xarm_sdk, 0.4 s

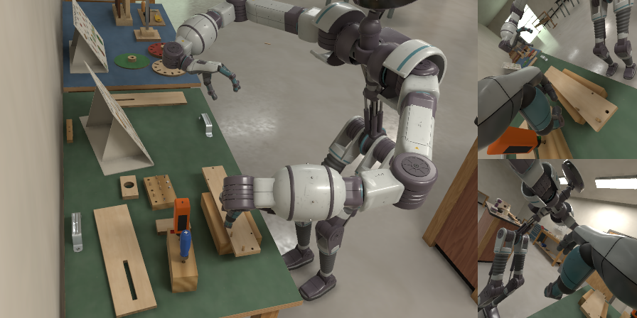R 455 -329 1035, -39 51 -77, -44 63 64, 96, tips 21 0 153, 29 117 155, 6 117 154. L 758 231 956, 9 -14 -99, 52 85 -7, 4, tips 24 -40 133, 26 -76 135, 9 -54 92. Base. Camera 1322 1001 1888, -48 -64 -60, -85 51 13
right.set_servo_cartesian([454.5, -329.0, 1035.4, 140.3, -1.5, -144.1])
right.set_gripper_position(689)
right.move_thumb(21.3, -0.2, 153.0)
right.move_index(29.5, 116.6, 154.8)
right.move_middle(6.0, 116.7, 154.1)
left.set_servo_cartesian([757.6, 231.4, 956.0, -175.9, 8.4, 149.0])
left.set_gripper_position(30)
left.move_thumb(24.4, -40.4, 133.2)
left.move_index(26.5, -75.9, 135.0)
left.move_middle(8.8, -54.1, 92.4)
base.move(0.0, 0.0, 0.0)

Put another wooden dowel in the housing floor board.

right.set_servo_cartesian([454.3, -328.7, 1035.5, 140.3, -1.5, -144.2])
right.set_gripper_position(692)
right.move_thumb(21.5, -0.6, 153.1)
right.move_index(29.4, 116.9, 154.7)
left.set_servo_cartesian([791.3, 137.9, 952.4, -175.1, 8.5, 163.1])
left.set_gripper_position(32)
left.move_thumb(24.5, -40.4, 133.2)
left.move_index(26.5, -76.1, 134.8)
left.move_middle(8.8, -54.0, 91.6)
base.move(-0.1, 0.0, 0.0)
